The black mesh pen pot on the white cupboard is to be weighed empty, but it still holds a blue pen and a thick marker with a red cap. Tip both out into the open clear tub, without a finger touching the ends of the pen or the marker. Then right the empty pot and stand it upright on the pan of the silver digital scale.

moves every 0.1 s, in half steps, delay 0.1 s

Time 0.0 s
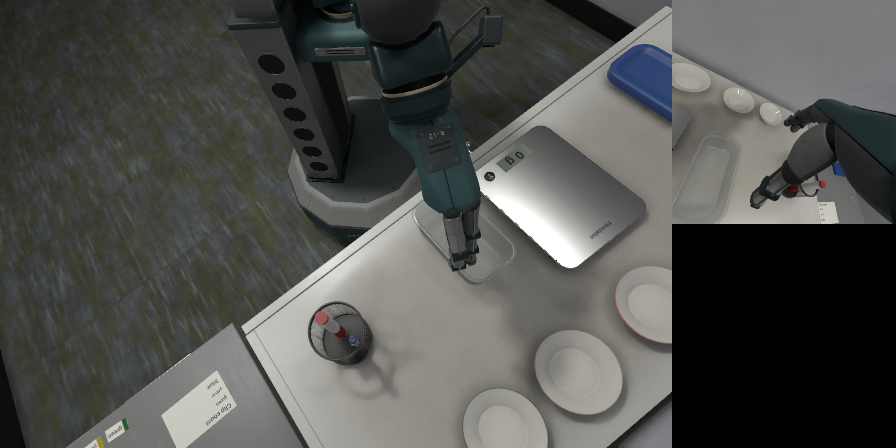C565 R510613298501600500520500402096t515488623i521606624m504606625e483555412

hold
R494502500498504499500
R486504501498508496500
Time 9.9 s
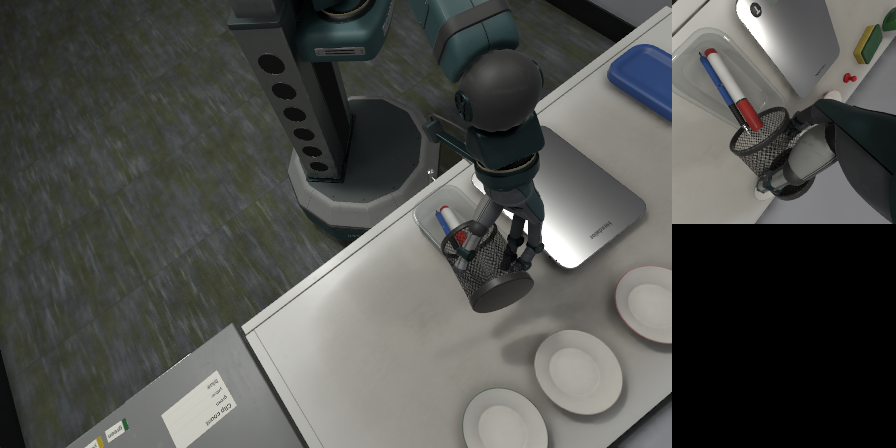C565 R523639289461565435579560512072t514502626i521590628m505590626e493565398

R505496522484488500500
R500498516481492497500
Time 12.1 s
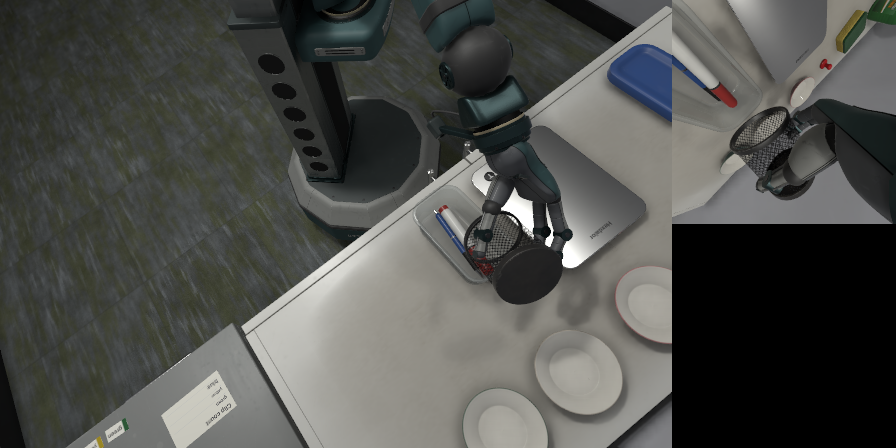C565 R530633291471541413588546493072t515502626i521590627m505590626e491557410

R520488520513532451500
R520488520514534449500
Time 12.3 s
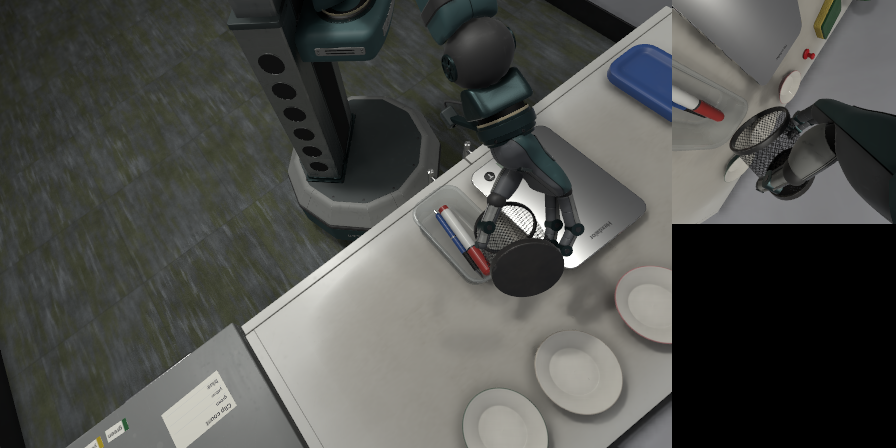C565 R533632293469552420594528481072t515502626i521590627m505590626e491556411

R520488520515534448500
R520488520515532448500
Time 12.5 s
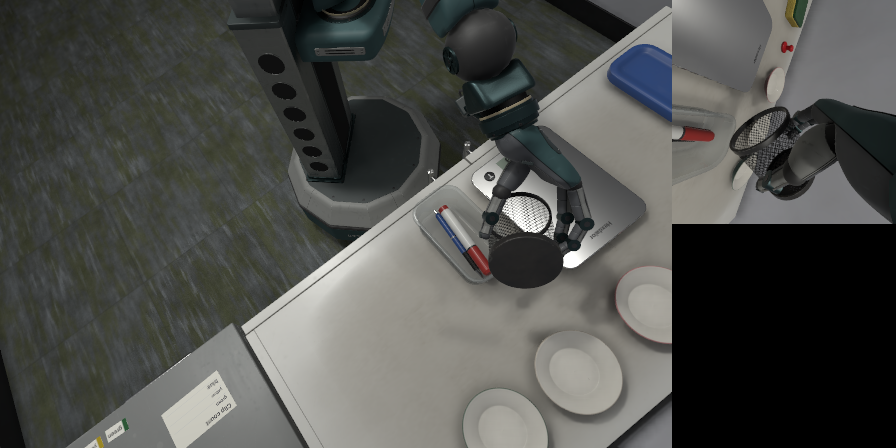C565 R535632296470562427595511470072t515502626i521590627m505590626e491555413

R520492520515532448500t500521500m499486499
R519500521515532448500
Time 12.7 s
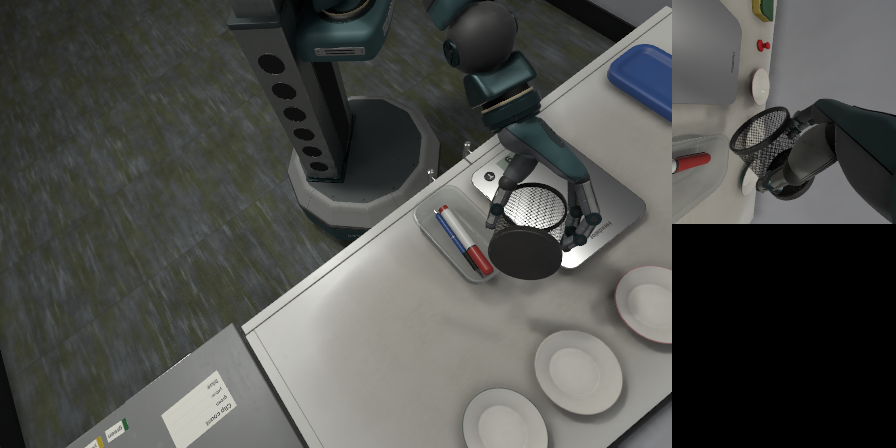C565 R537631298475571434591494459072t515502626i521590627m505589626e490555414

R517506520515530448500
R517510520517530446500
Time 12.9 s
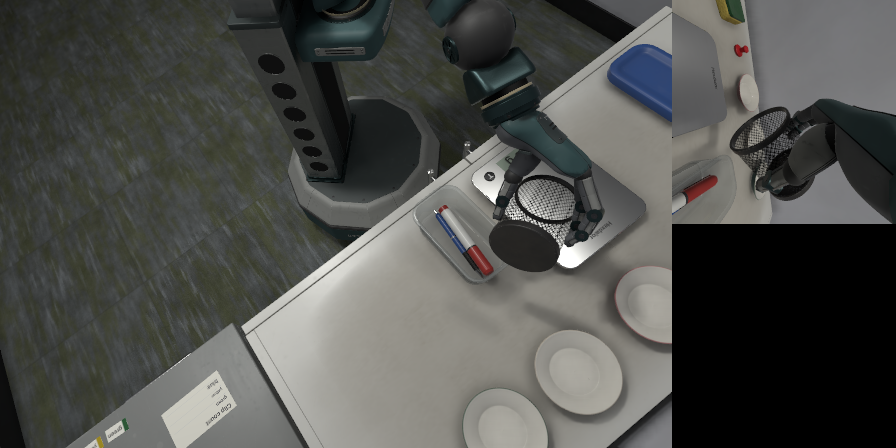C565 R539631300482579441583479448072t515502626i521590627m504589626e490554415

R517512520517530446500
R516512521517528446500
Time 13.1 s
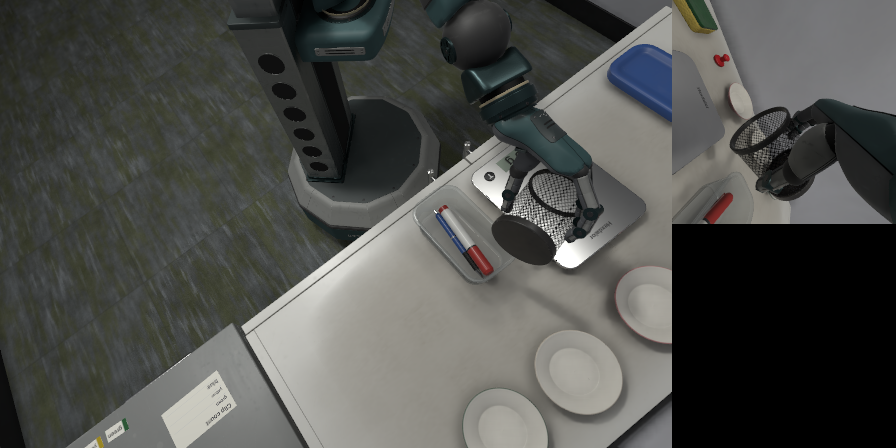C565 R542633303493585448571467437072t515502626i521590627m504589626e490554416

R515512523517528446500
R516514521518528445500
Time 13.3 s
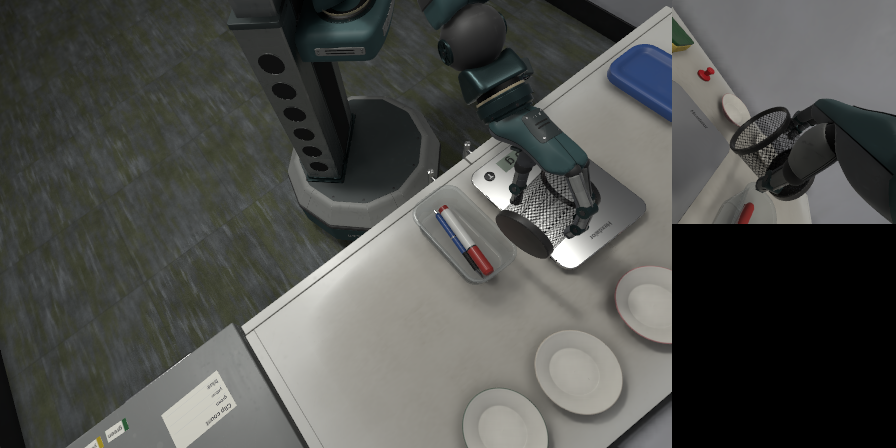C565 R544634305505588453556459428072t515502626i521590627m504589626e490553417

R516514521518526445500
R515516523519524446500
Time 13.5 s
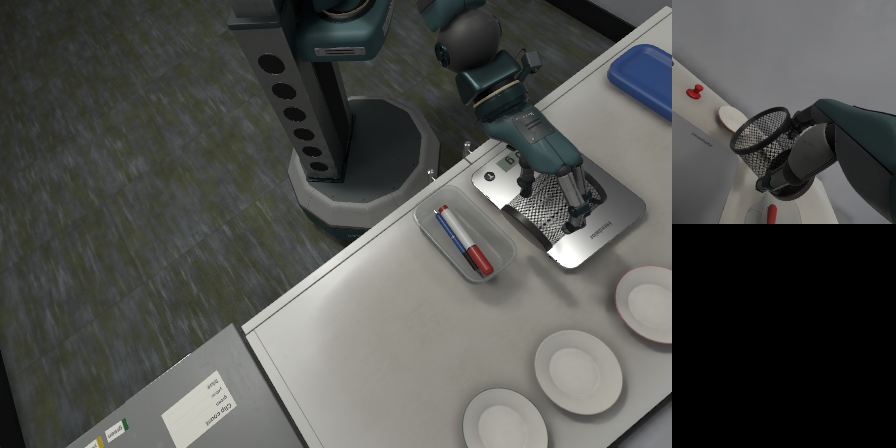C565 R545636307516589457543455422072t515502626i521590627m504589626e490553417

R515516523519524446500
R516516521519524443500
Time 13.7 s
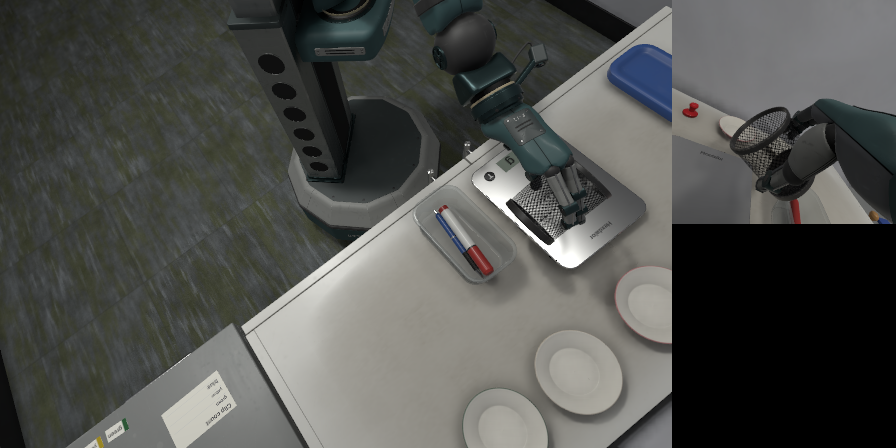C565 R548638310534586462522454414072t515502626i521590627m504589626e490553417

R516518521519522443500
R515518523521520444500
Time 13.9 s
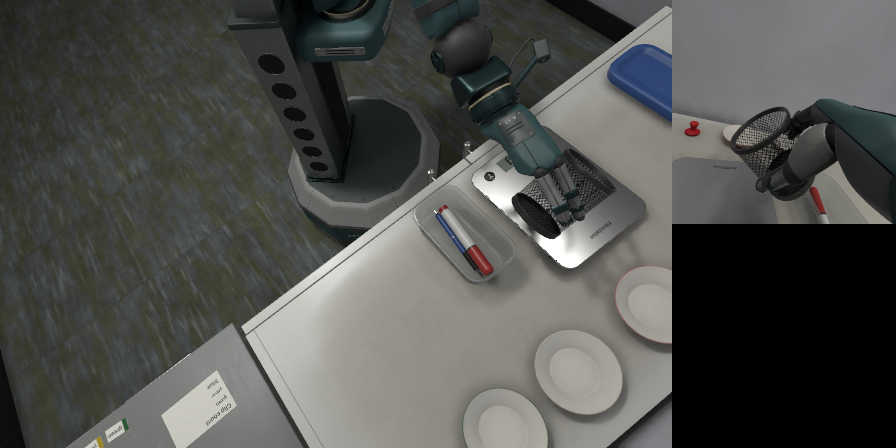C565 R550639313548580464504457410072t515502626i521590627m504589626e491554417

R515520523522520443500
R515520523521518444500t498521500
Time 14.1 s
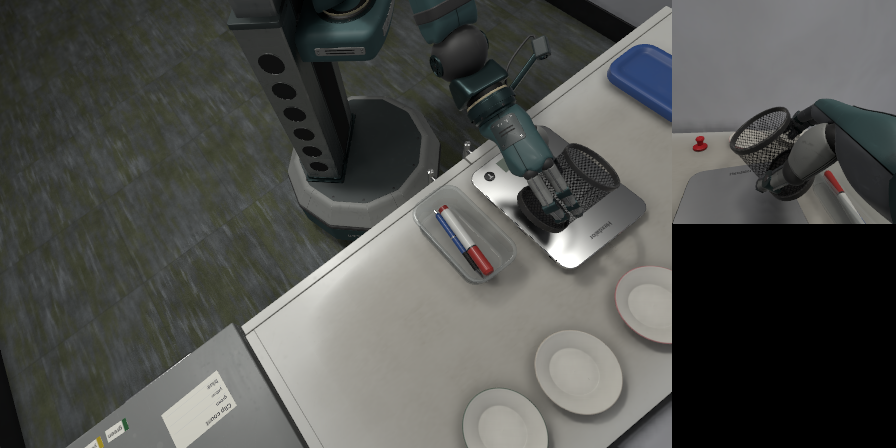C565 R552641315562571466489465407072t515502626i521590627m504589626e492554416

R516522521521516447500
R514526517521514450500
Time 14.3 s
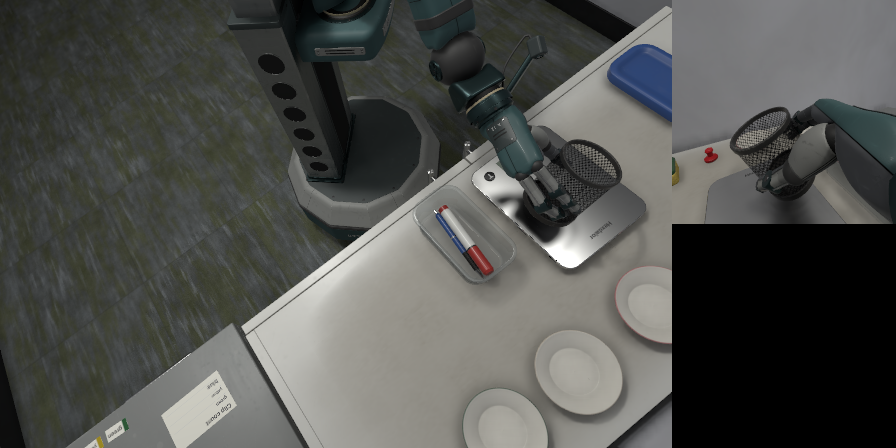C565 R555643318573559466476476406072t515502626i521590627m504589626e493555415

R511530515519512453500
R508532512515510463500
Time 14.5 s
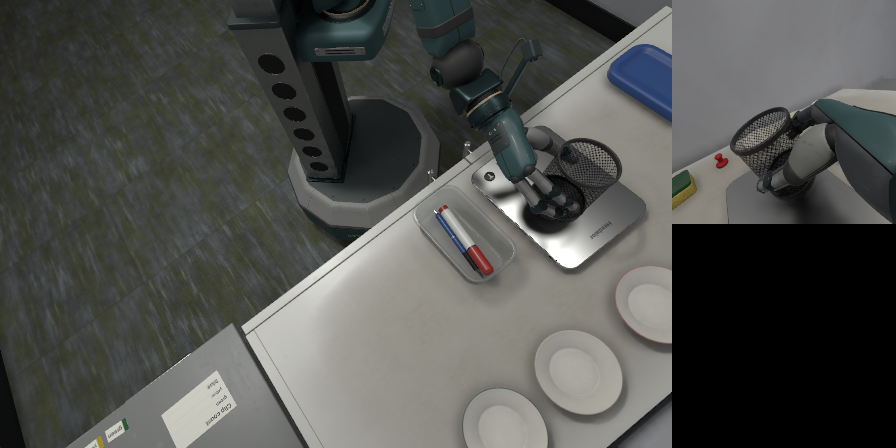C565 R556645319581548466468488406072t514502626i521590627m504589626e495557412

R505530509512506473500
R502522504506504484500
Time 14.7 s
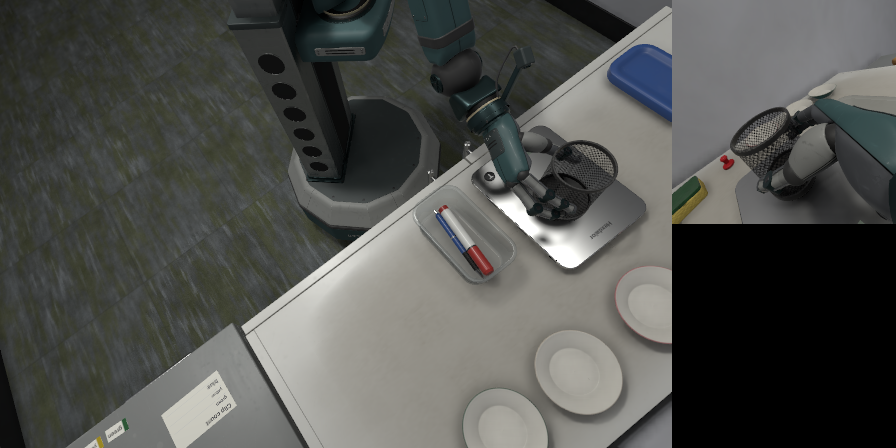C565 R557649321586539466464498407072t514502626i521590627m504589626e497559410

R502516501
R500510500501500498500
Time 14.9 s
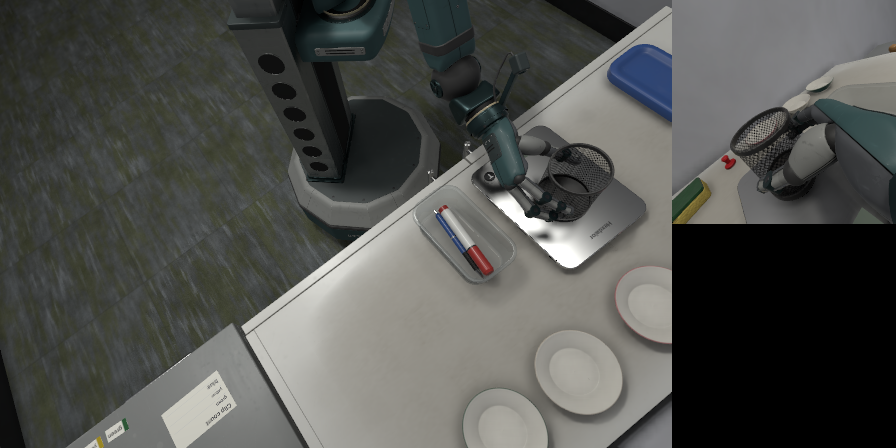C565 R557651321587535465463501407072t514502626i521590627m504589626e498560408

R500504500
hold
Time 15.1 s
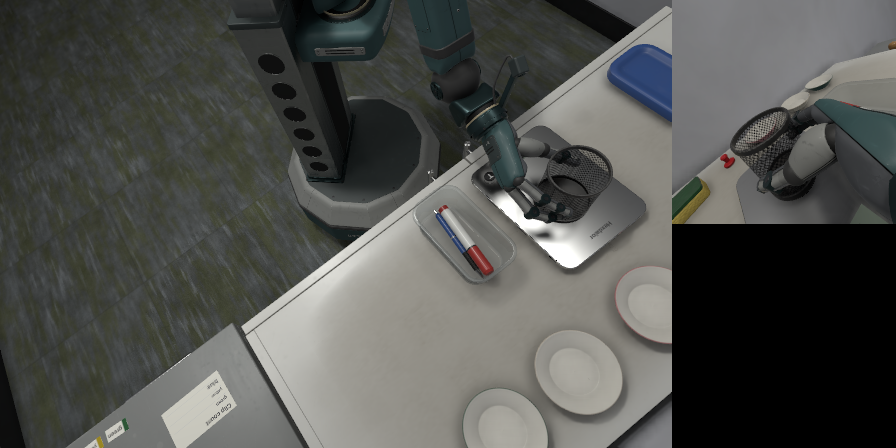C565 R558652321587535465463501407072t514502626i521590627m504589626e499561407

R500500500
hold
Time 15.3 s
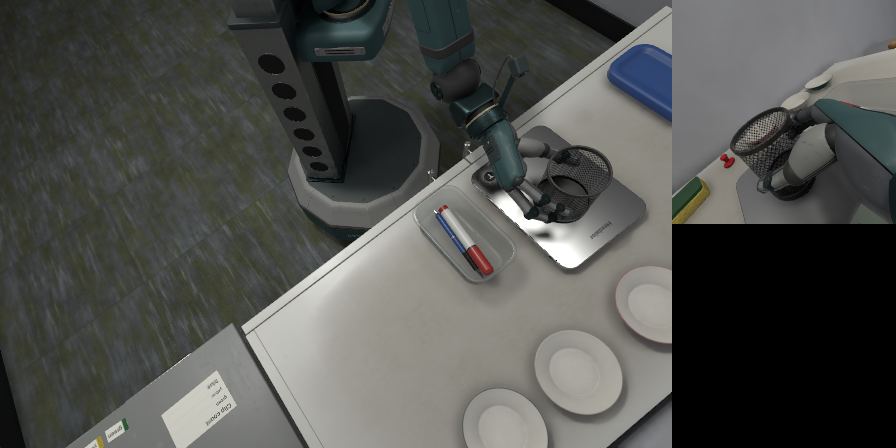C565 R557652321587535465463501407072t514502626i521590627m504589626e499561407

Rt501521500
Rt501516500i500494500m501490499
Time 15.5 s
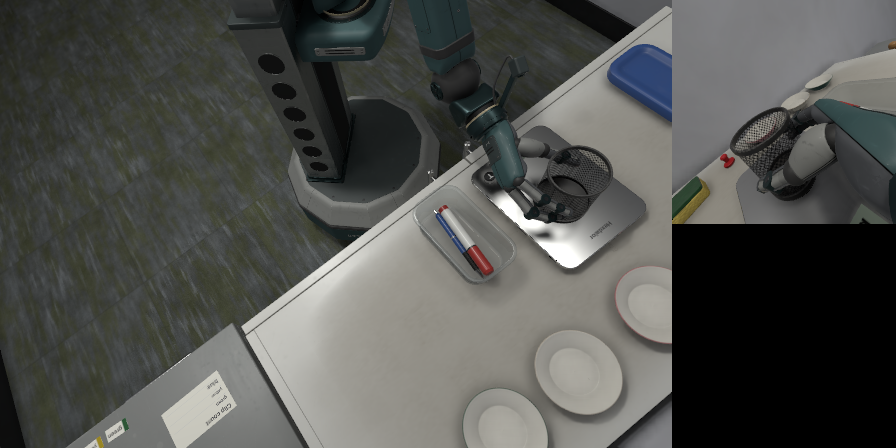C565 R558652321587535465463501407072t514502626i521590627m504589626e499561407

Rt500505500i500498500m500496500
Rt500499500i500501500m500501500
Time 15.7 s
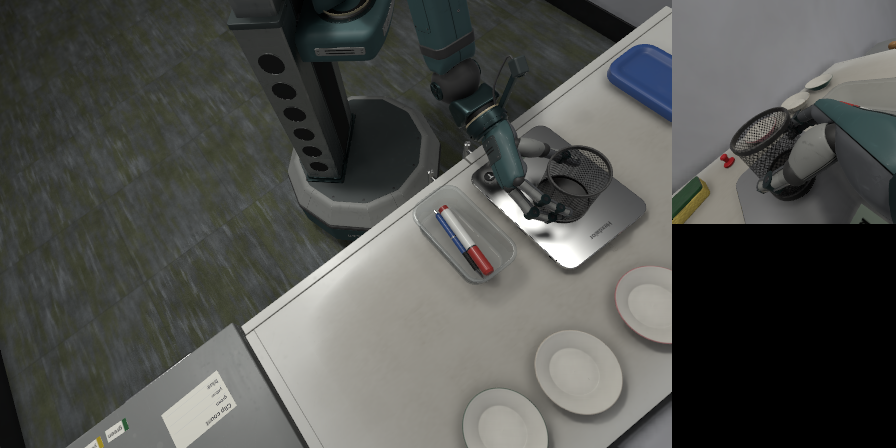C565 R558652321587535465463501407072t514502625i521589627m504589626e499561407

R495498503t500498501i500503501m500503500
R484494507500502500500t500496500m500505500
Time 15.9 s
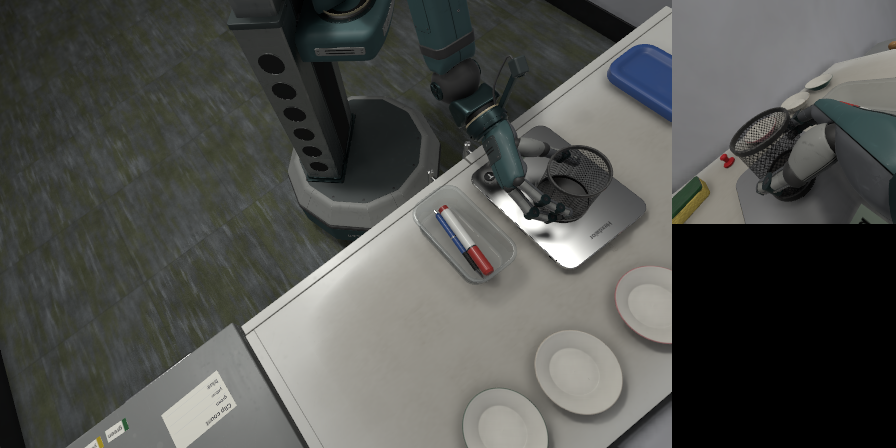C565 R557652321587535465463501407075t514500625i521590627m504590626e499561407

R468486513500504500500t501491498i500510498m500518499
R456482518500506500500t501490497i500510497m500515499
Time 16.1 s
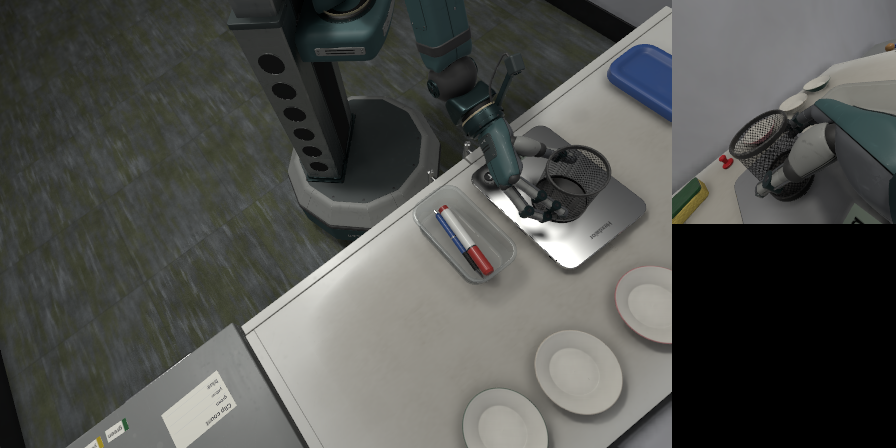C565 R555651322587535464462501408081t514498626i521593628m504594626e498560407

R448472522500508500500t501492498i500510497m500510499
R444464523500508500500
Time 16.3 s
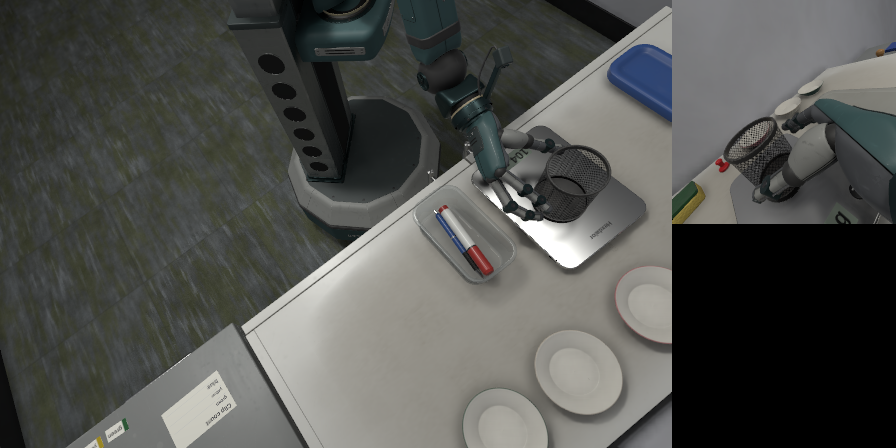C565 R550649324586535462459501409096t514491624i521598627m504606625e495558410

R444452523500508500500i501507498
R445444522500508500500
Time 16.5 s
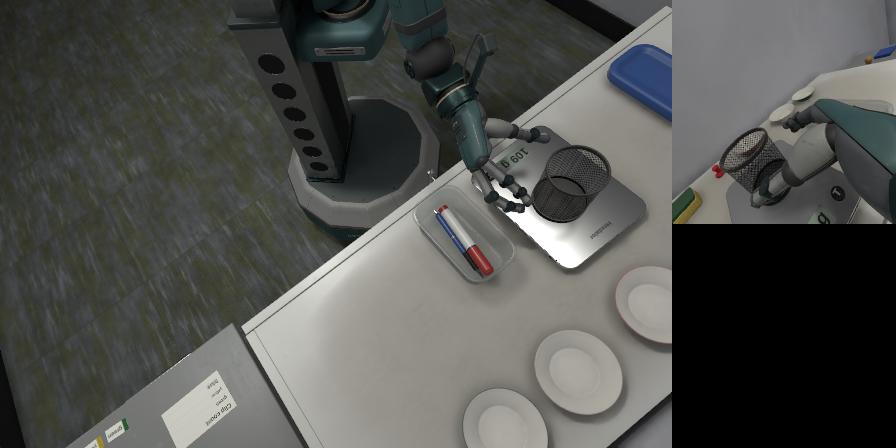C565 R544644327585535460457501410096t515488623i521601626m504607625e492555415

R451440521500508500500
R455444520500508500500
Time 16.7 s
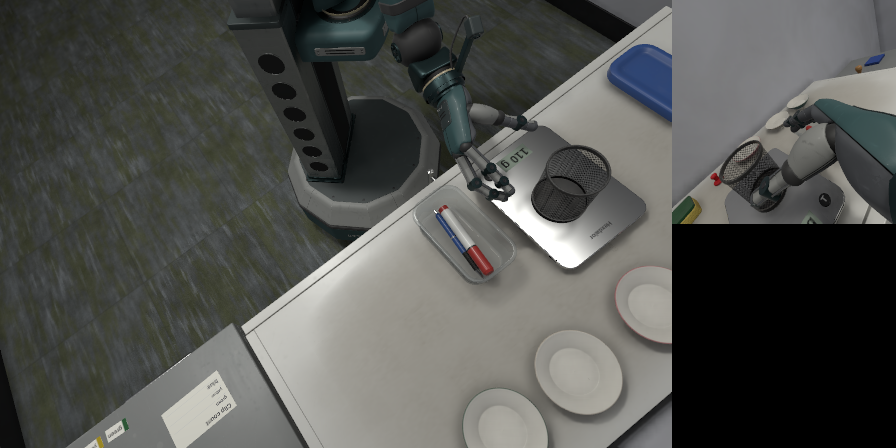C565 R538638329583535457454501411096t515488623i521605625m504607625e487551422

R467458514
R481472507500504500500
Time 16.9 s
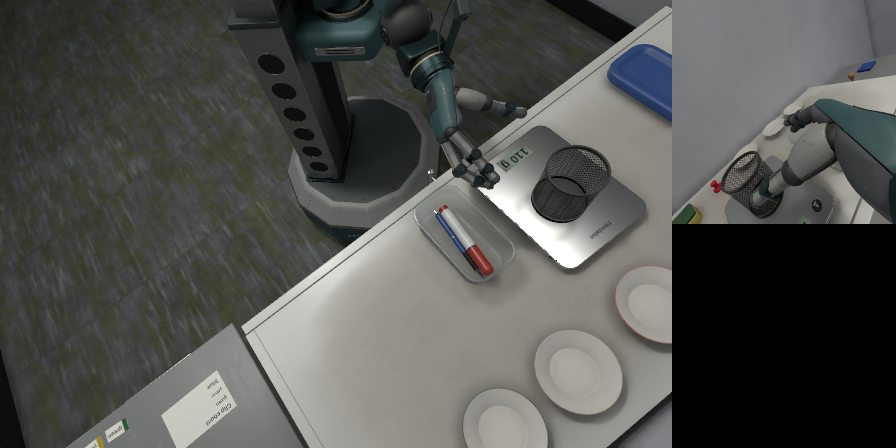C565 R534633330583535455452501412096t515488623i521605624m504607625e483548430

R490488502
R497496500
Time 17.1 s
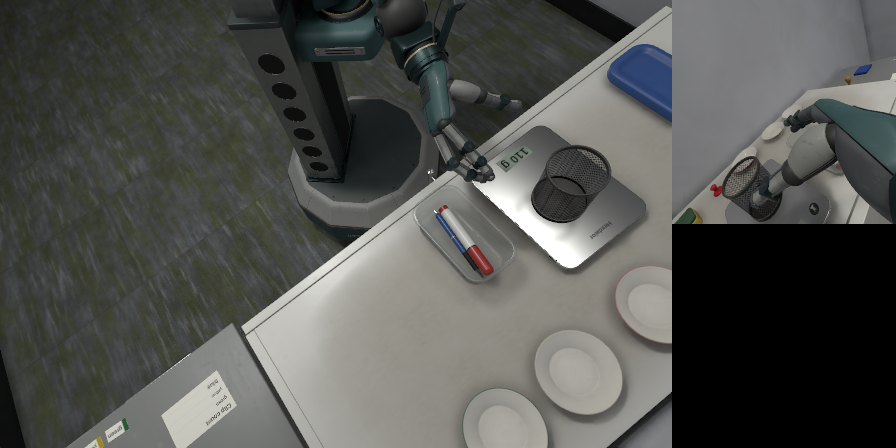C565 R532630331582535454451501413096t515488623i522605624m504607625e481547434

hold
hold
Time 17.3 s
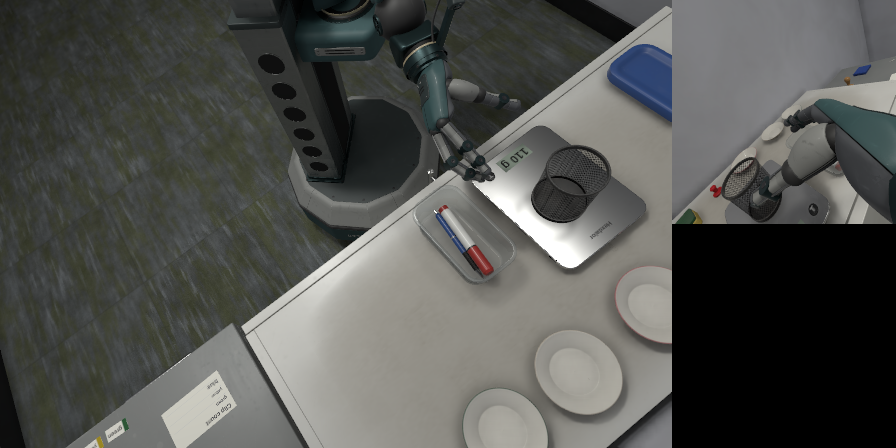C565 R531629331582535454451501413096t515488623i522605624m504607625e481547435

hold
hold
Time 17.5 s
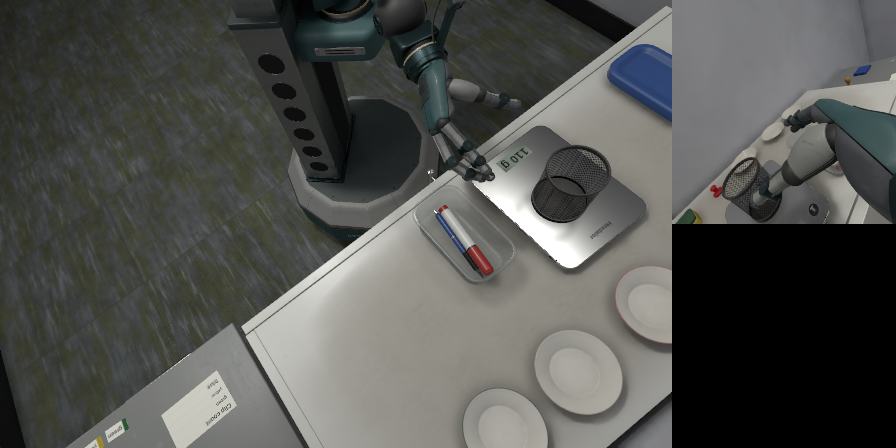C565 R531629331582535454451501413096t515488623i522605624m504607625e481547435

hold
hold
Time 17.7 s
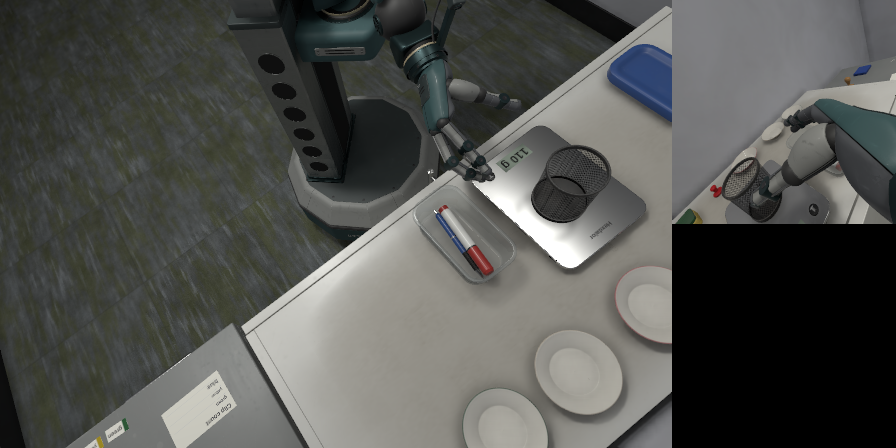C565 R531629331582535454451501413096t515488623i522605624m504607625e481547435

hold
hold
